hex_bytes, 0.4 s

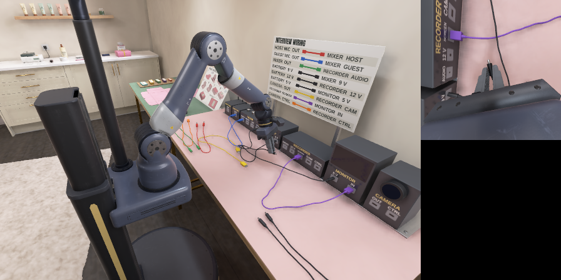R 273 531 811, 27 94 -21, -62 0 -78, 11. Base. Camera 1429, -1 51 86, 100 1 0

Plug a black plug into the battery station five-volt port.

6066BB64F9BD6F529DFED800800800
